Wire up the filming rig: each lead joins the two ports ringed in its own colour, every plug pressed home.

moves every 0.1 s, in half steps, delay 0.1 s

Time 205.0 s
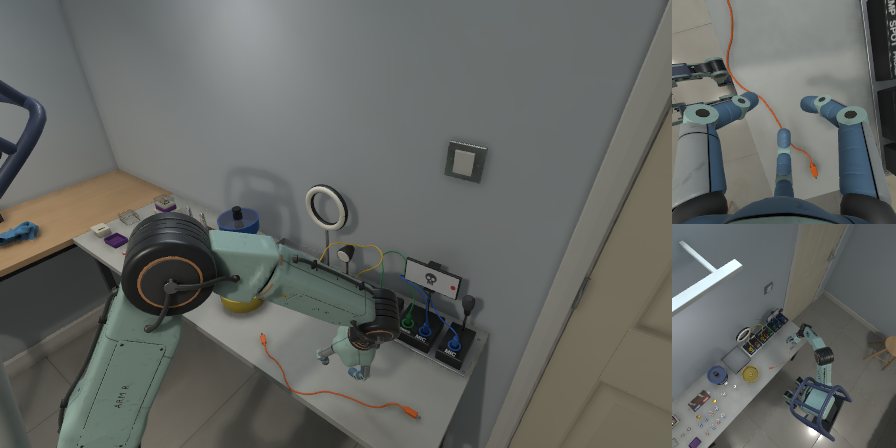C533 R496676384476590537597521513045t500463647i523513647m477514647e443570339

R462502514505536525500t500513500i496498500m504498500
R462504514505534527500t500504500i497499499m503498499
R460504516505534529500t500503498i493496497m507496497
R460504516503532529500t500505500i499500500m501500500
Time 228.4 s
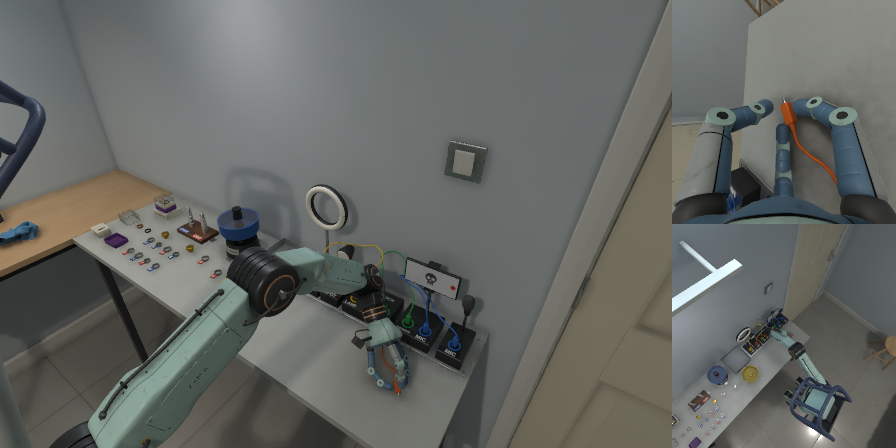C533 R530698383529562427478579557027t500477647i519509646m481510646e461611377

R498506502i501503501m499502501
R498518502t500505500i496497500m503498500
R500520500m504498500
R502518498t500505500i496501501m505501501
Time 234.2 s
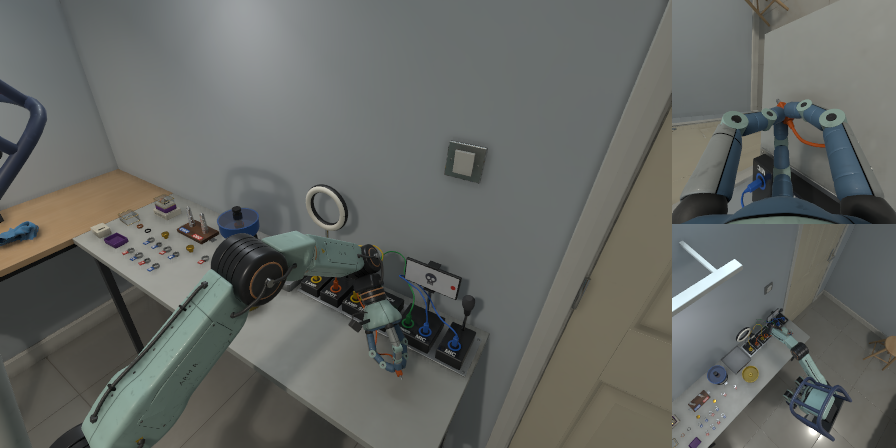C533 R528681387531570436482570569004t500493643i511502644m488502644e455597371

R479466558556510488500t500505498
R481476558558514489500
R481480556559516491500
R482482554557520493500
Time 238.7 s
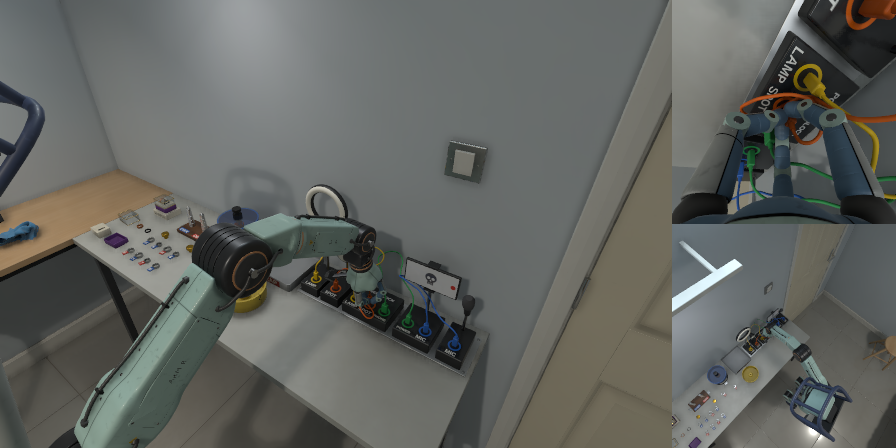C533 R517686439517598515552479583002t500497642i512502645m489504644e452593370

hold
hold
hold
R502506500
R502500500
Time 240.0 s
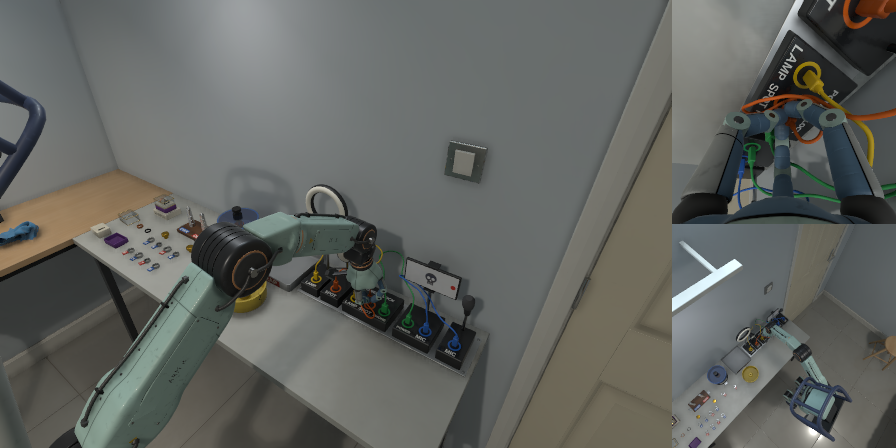C533 R517684439516598514552479583002t500497642i512502645m489503644e452593370

hold
hold
hold
hold
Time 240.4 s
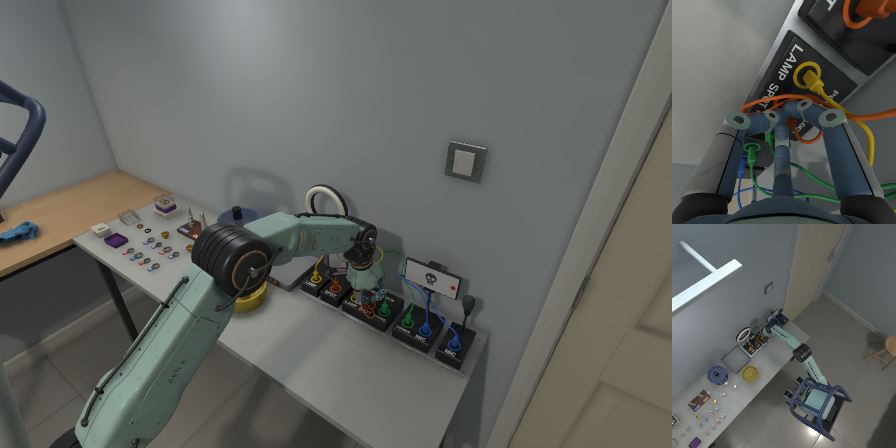C533 R517685439516598514552480583002t500497642i512502645m489503644e452593370

R498498500
R494498495
R491500493
R489500491
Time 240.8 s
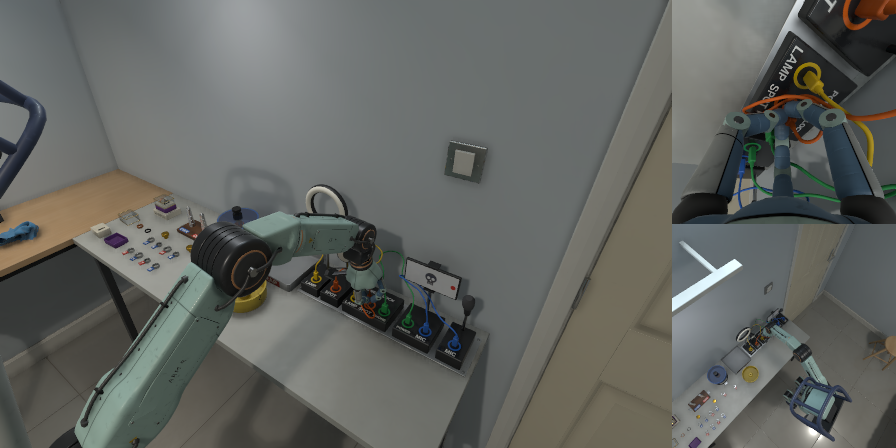C533 R516684439516598514552480583002t500497642i512502645m489503644e451592370

R487500490
R489500493
R493500495
R500498500
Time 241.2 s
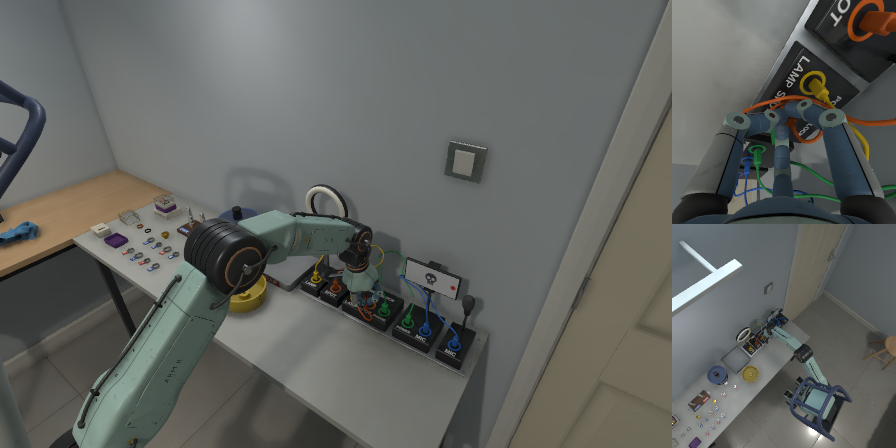C533 R514684437516598514552479583002t500497642i512502645m489503644e450590368

R506496505
R511496507
R515498510
R513502510
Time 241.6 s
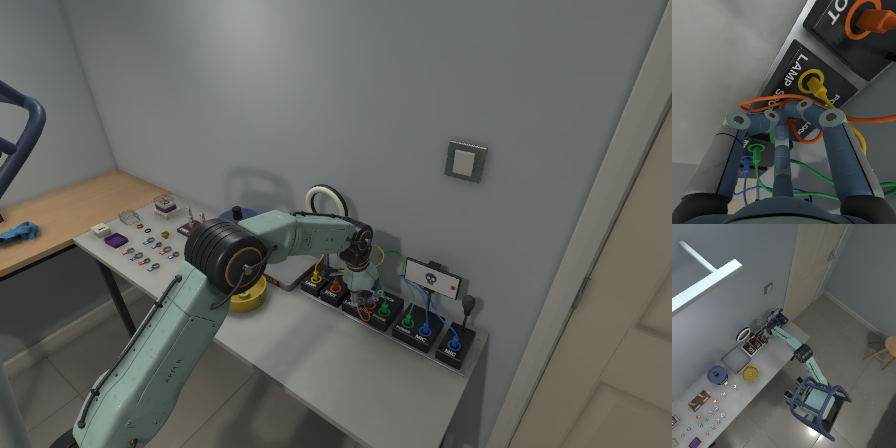C533 R515684438516598514552479583002t500497642i512502645m489503644e450591369

R509502507
R506500505
hold
hold
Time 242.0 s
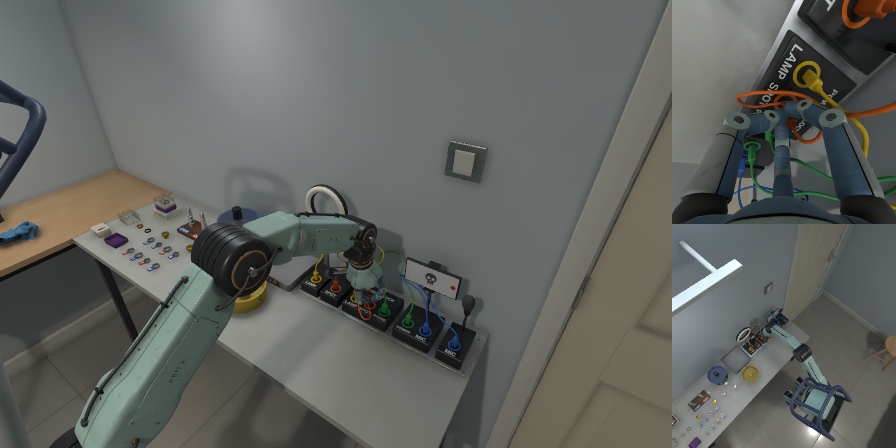C533 R517684439516598514552480583002t500497642i512502645m489503644e452593370

hold
hold
hold
hold
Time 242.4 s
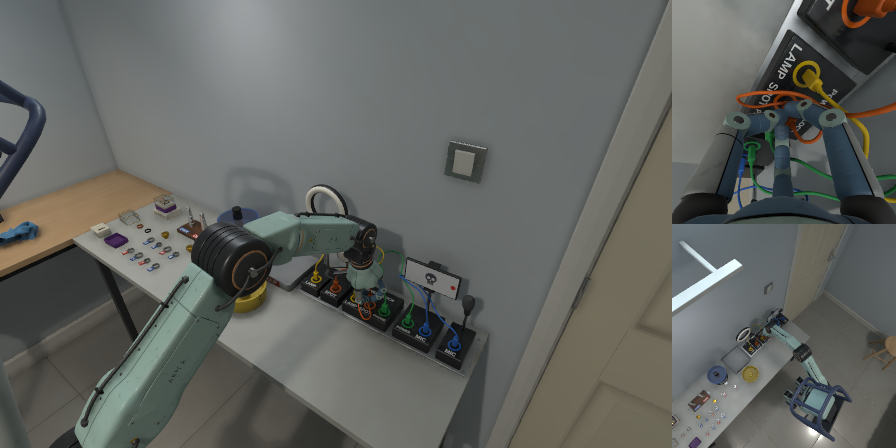C533 R517684439516598514552480583002t500497642i512502645m489503644e452593370

hold
hold
hold
R500482500
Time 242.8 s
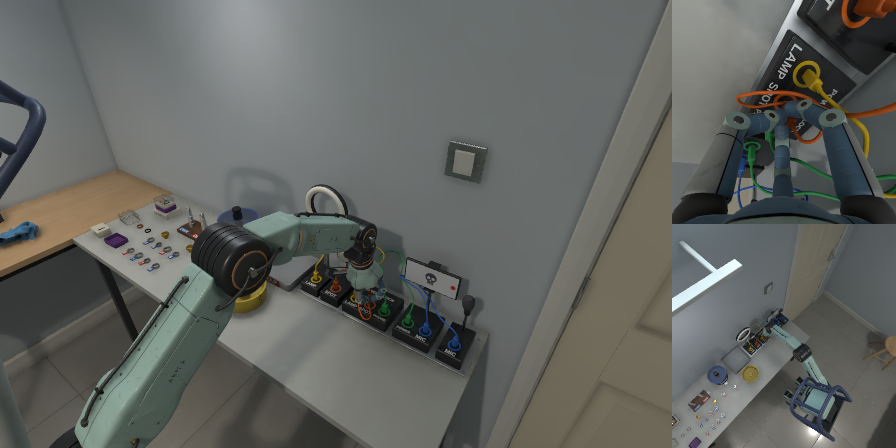C533 R517684439516598514552480583002t500497642i512502645m489503644e452593370

R500460500
R500442500
R502430500
R504426500
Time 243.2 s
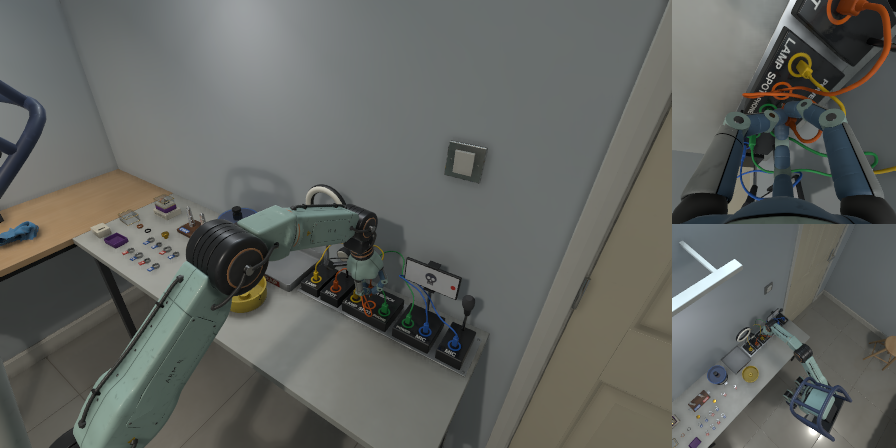C533 R517674439516598514552479583002t500497642i512502645m489503644e451591369

R504422500
R504422500
R504426500
R504428500
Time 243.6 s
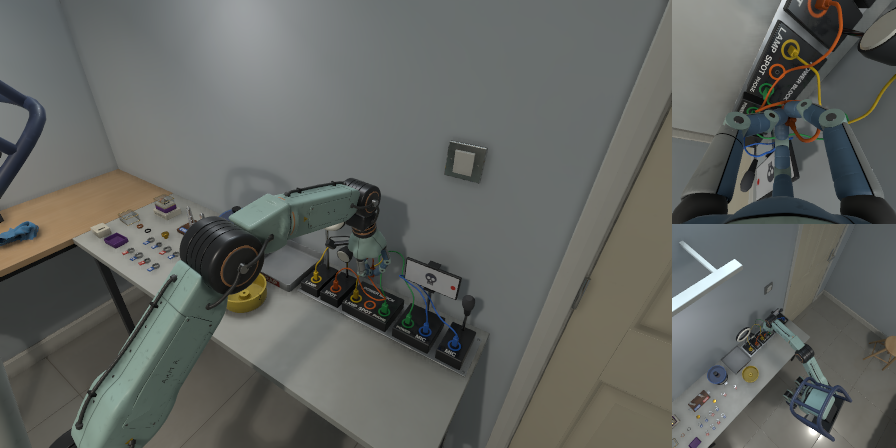C533 R518657439516598514552479583002t500497642i512502645m489503644e449588367

R504434502
R502448502
R502466500
R502482500
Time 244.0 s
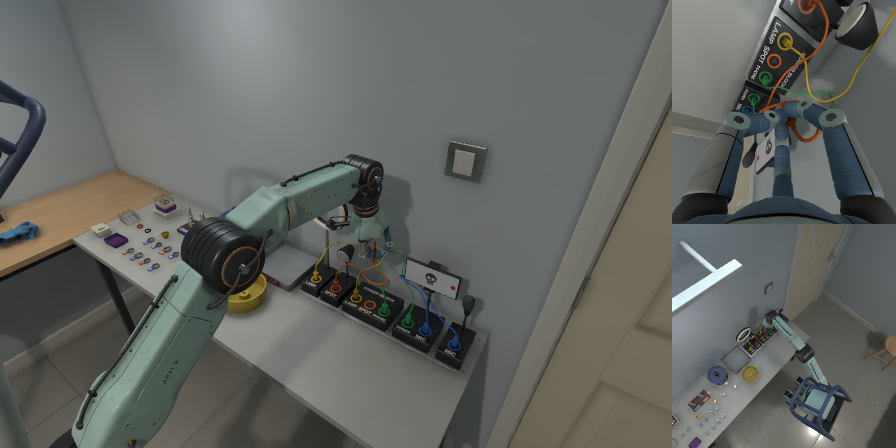C533 R519645440516598514552479583002t500497642i512502645m489503644e450588367

hold
hold
hold
R479506490
R458512479
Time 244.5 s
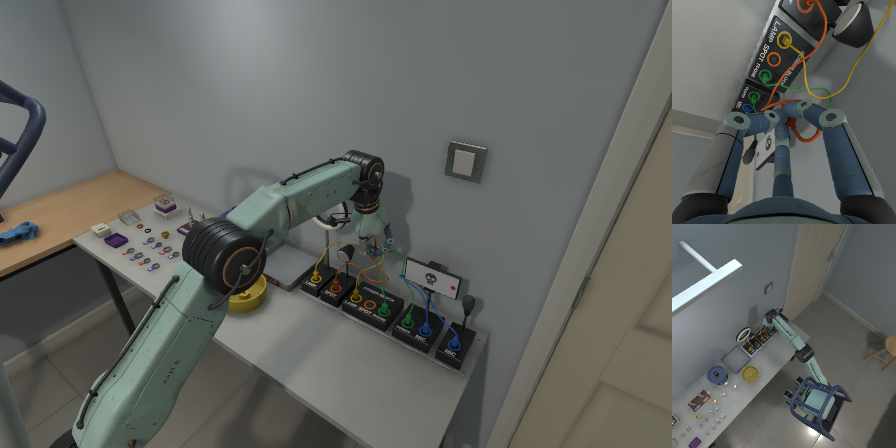C533 R519644439516598514553480583002t500497642i512502645m489503644e449587366

R439512471
R429518466
R428524463
R427530465
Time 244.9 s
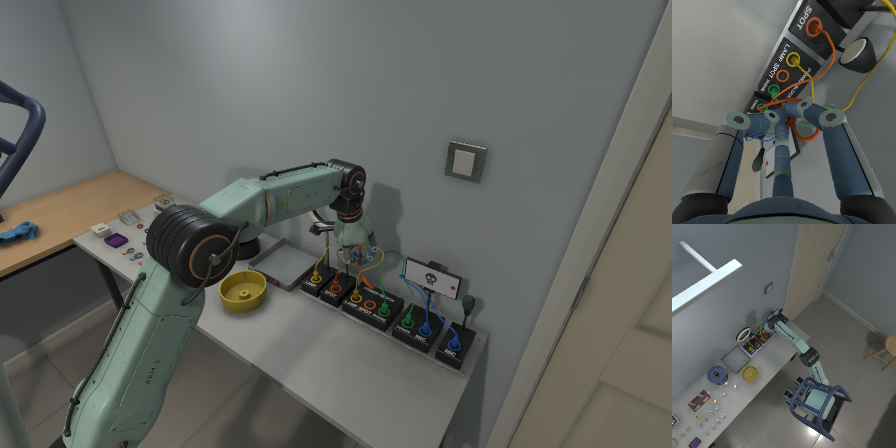C533 R507647434516598514552479583002t500497642i512502645m489503644e440577359

R435542472
R442556481
R449566488
R455572493
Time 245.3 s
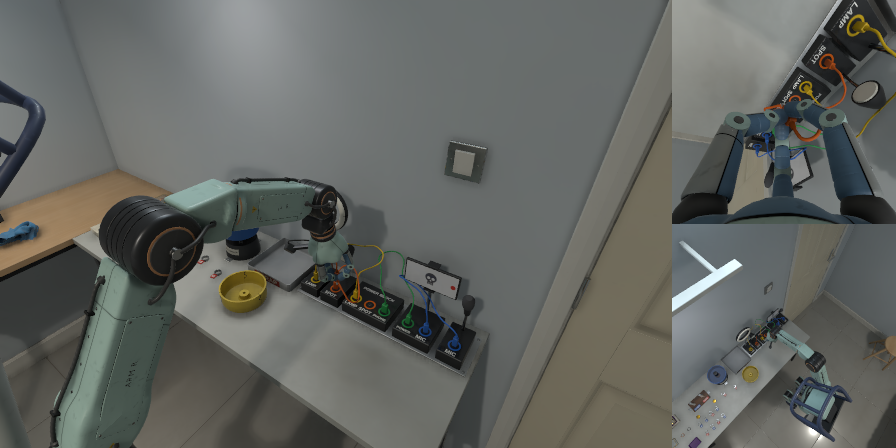C533 R491658428517598514552479583002t500497642i512502645m489503644e431570352

R459574493
R462574494
R474578495
R494576499
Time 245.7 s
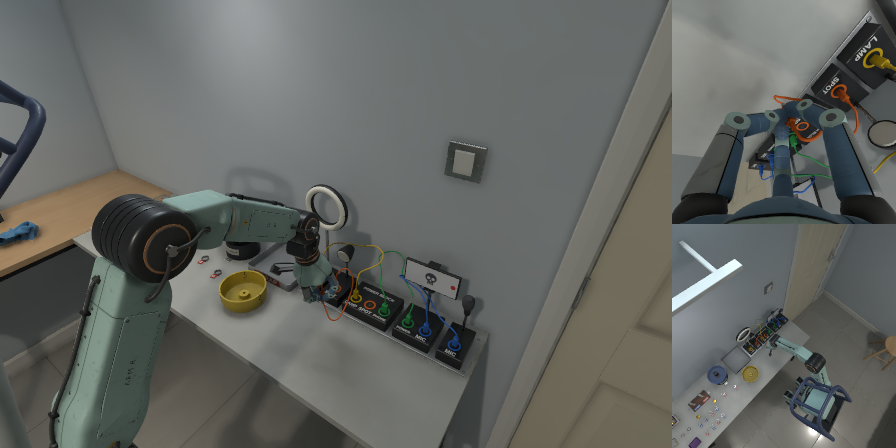C533 R483672426517598514552479583002t500497642i512502645m489503644e430570353

R532554502
R564524503
R580498505
R582484507
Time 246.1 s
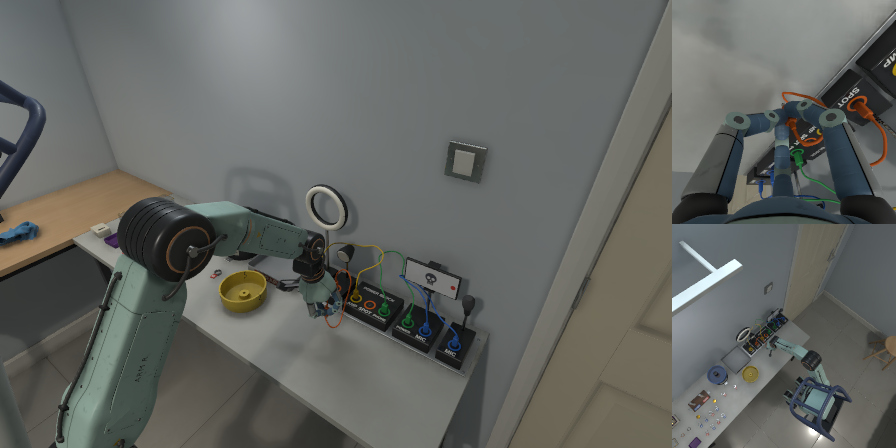C533 R491683427516598514552480583002t500497642i512502645m489503644e438576359

R583480514
R580484523
R572492537
R561500547
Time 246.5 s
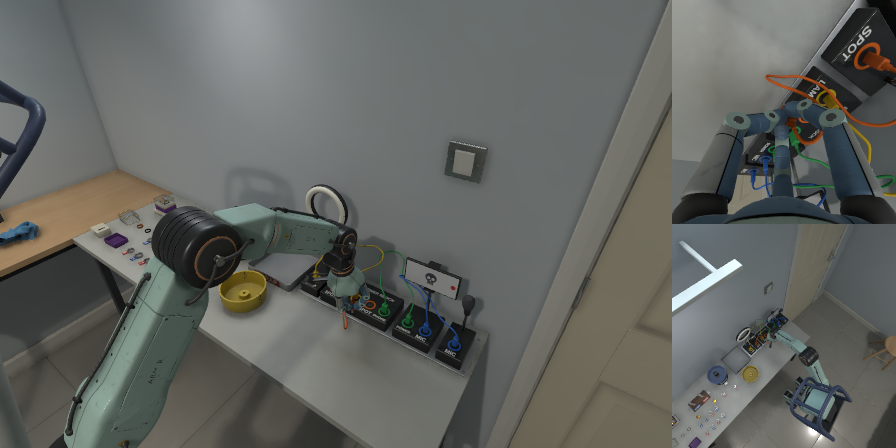C533 R507680429516598514552480583002t500497642i512502645m489503644e444581362

R543508545
R526512535
R512508519
hold
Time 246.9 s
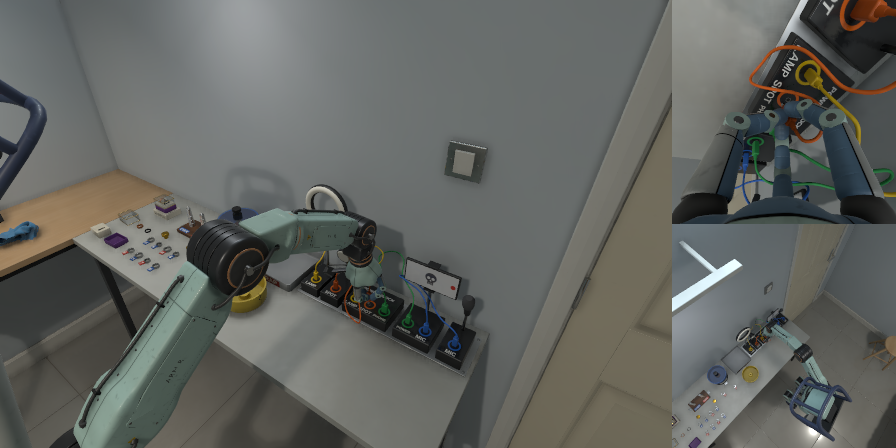C533 R517681439516598514553480583002t500497642i512502645m489503644e451592369

hold
hold
hold
R500506500510500497500
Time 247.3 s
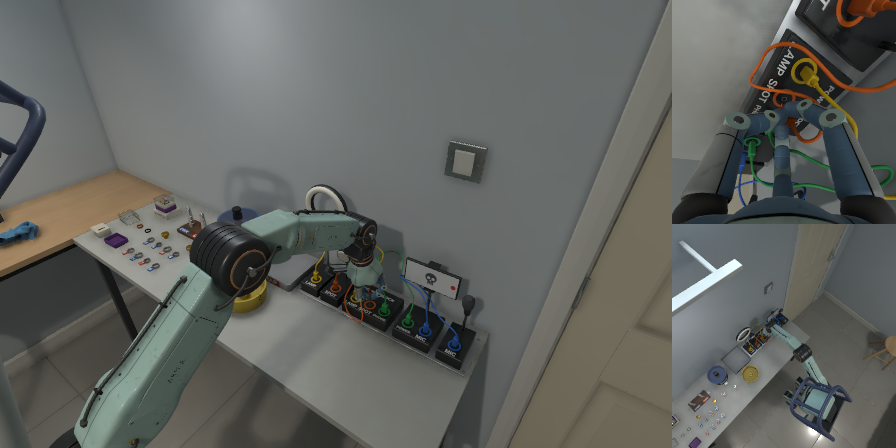C533 R517681439516598514552480583002t500497642i512502645m489503644e451592369

R498510498519500494500
R499510494521500492500
R498508496519500494500
R500506500510500497500
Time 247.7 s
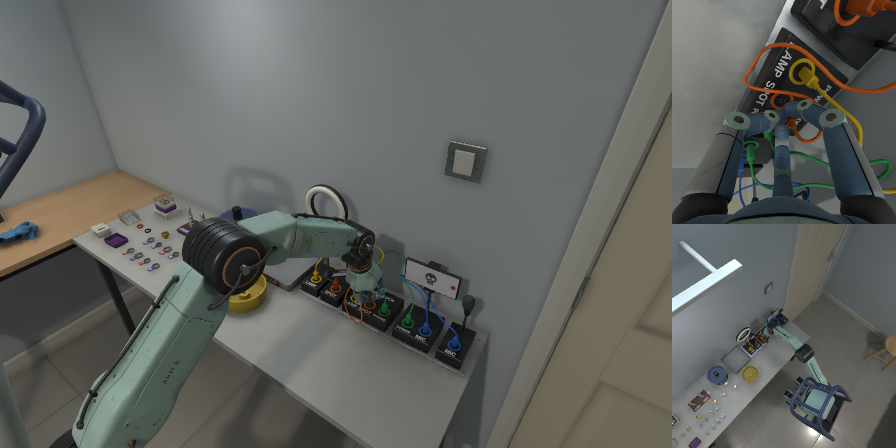C533 R517683439520595524551469580002t500497642i512502645m489503644e450588366

R500502500
hold
hold
hold
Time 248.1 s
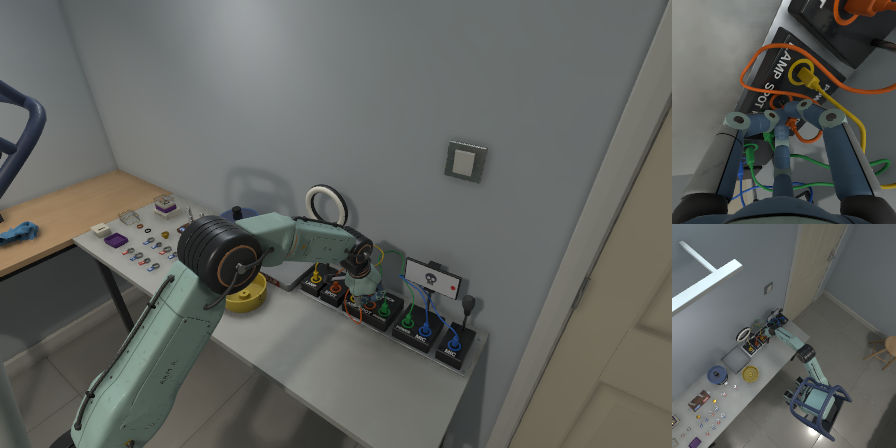C533 R517684439521593529551464578002t500497642i512502645m489503644e449587365

R500504500
R500506500
R500506500
R500504500
R500506500
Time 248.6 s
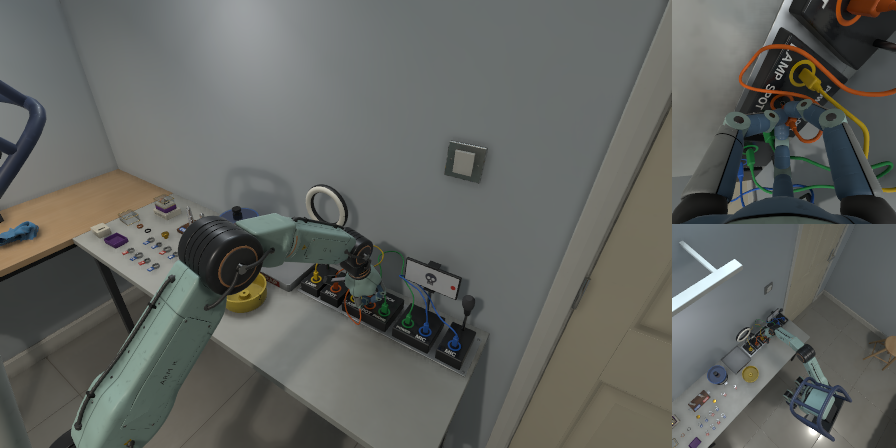C533 R517685439521593529551465578002t500497642i512502645m489503644e450587365

R500510500
R500512500
R500512502
R500512502496500504500
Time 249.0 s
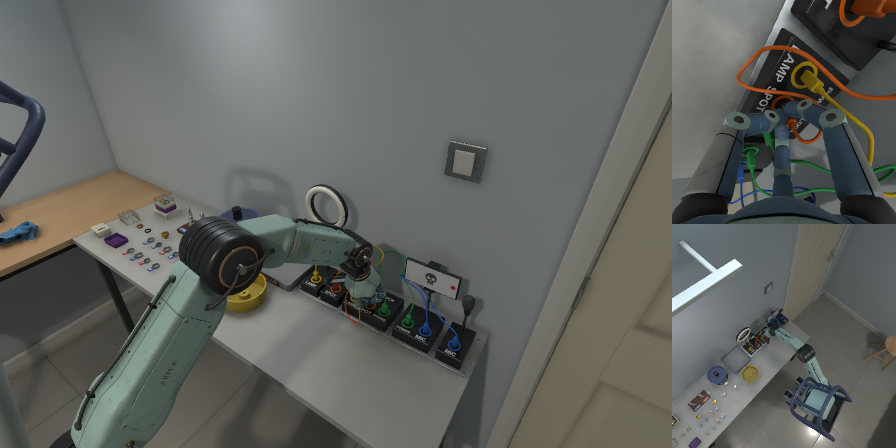C533 R517686439521593529551464578002t500497642i512502645m489503644e450587365

R502512502491500507500
R502512504487500509500
R502514504487500511500
R502514502487500511500
